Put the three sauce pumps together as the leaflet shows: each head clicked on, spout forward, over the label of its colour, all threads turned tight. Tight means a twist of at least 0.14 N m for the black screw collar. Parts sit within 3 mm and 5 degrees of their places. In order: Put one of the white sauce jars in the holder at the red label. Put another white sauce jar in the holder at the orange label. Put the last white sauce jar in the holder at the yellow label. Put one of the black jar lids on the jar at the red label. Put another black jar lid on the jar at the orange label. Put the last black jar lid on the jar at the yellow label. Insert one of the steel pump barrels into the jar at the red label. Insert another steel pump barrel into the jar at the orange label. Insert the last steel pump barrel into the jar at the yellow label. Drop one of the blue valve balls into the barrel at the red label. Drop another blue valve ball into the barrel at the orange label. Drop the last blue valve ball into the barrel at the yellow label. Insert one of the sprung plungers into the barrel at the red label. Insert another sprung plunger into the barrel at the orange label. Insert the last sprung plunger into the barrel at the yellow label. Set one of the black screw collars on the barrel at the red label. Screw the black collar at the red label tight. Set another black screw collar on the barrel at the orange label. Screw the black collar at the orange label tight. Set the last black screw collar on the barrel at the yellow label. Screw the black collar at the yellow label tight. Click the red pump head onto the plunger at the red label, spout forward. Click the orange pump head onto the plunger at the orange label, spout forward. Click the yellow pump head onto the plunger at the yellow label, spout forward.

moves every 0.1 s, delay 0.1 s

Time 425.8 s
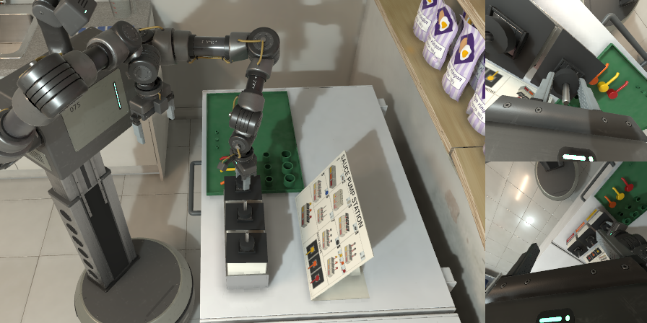C548 R440728482500600500558500581110e407647429 L500814505499600500465500594045e516710553

L500500500500534499500
L500500500500514500500
hold
hold
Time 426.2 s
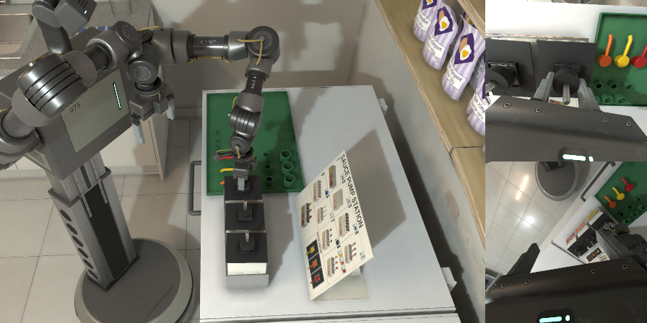C548 R440728482500600500558500581110e407647429 L500814506500600500516500599045e516708552

hold
hold
L499500500500500500510
L499500500500500500509
hold
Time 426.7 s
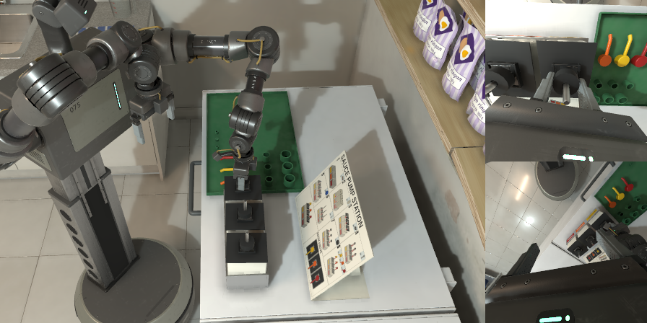C548 R440728482500600500558500581110e407647429 L500814506499600500516500599045e516708552

hold
L500499500500496500500
L500499500500477500500
L500500500500457500500
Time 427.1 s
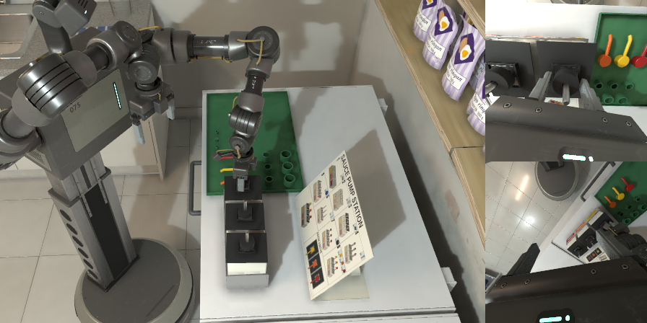C548 R440728482500600500558500581110e407647429 L499814506499600500514500599054e516708552

L500501500500446500500e501504504
L500500500500444500500
L500500500500444499500
L500500500500444499500
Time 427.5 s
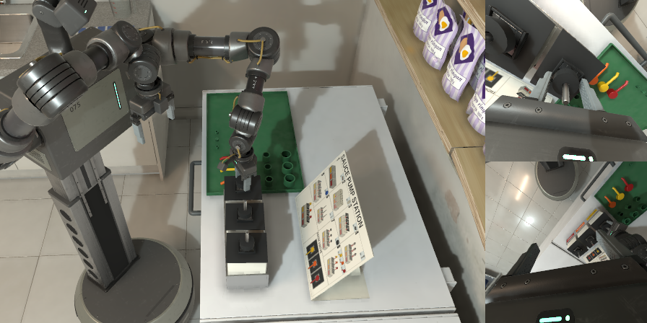C548 R440728482500600500558500581110e407647429 L500814505499600500447500585054e516710553

L500500500500444500500
L500500500500443500500e501504504
L500500500499443500500
L500500500500444500500
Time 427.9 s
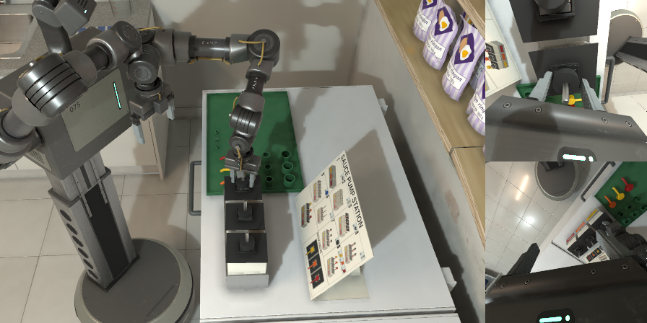C548 R440728482500600500558500581110e407647429 L500814506500600500402500521054e516713555

L499500500500444500500
L500499499500443500500e501504501
L500500500500443500500
L500500500500443500500
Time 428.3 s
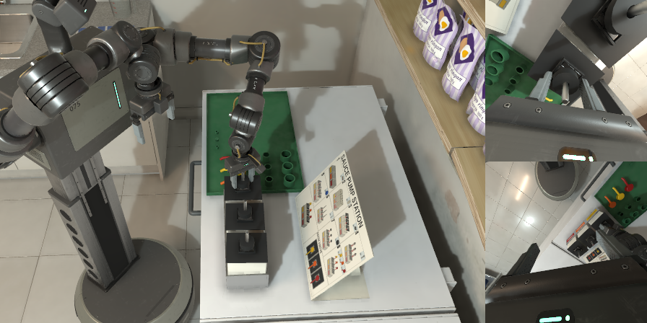C548 R440728482500600500558500581110e407647429 L500814505500600500417500444054e516715556

L499500500500444500500
L500500501500443500500e500503500
L500500500500444500500
L500500500500444500500
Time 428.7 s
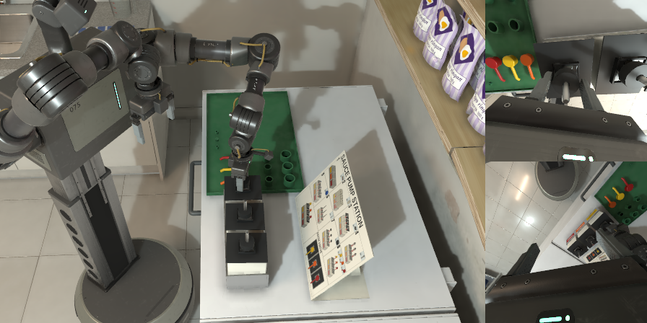C548 R440728482500600500558500581110e407647429 L500814506500600500484500401054e516718557

L499500500500443500500
L499500500500443500500
L500500500500444500500e500502501
L500500500500444500500e500496497
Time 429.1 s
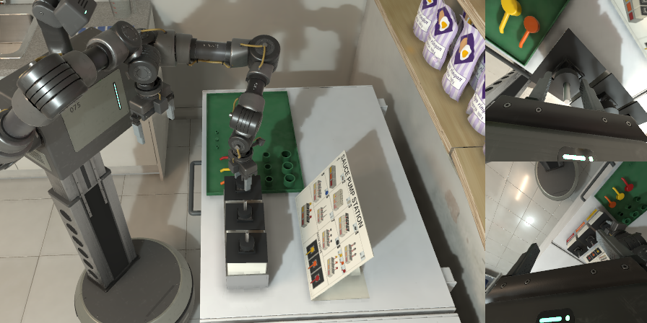C548 R440728482500600500558500581110e407647429 L499814506500600500560500420054e516720558

L500499499500444500500e500494496
L499500500500447500500
L500500500500465500500
hold
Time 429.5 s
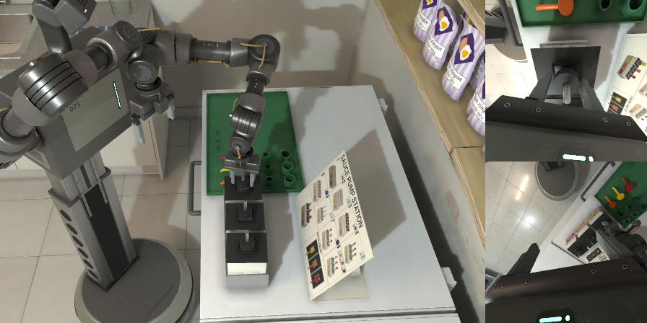C548 R440728482500600500558500581110e407647429 L500814505500600500599500487054e516719557

hold
L500499500500500500486
hold
hold
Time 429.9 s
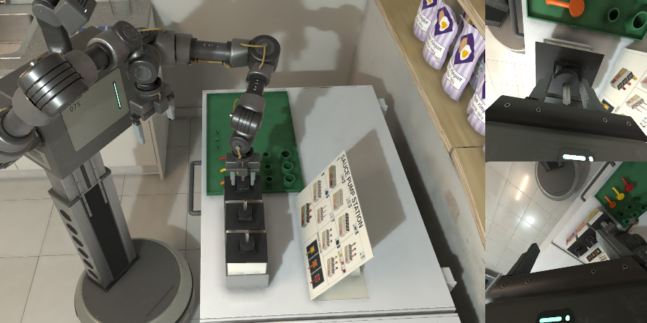C548 R440728482500600500558500581110e407647429 L500814506500600501600500499054e516720557

L499500500
L499500500500504500500
L499500500500523500494e500496497
L500500500500543500500
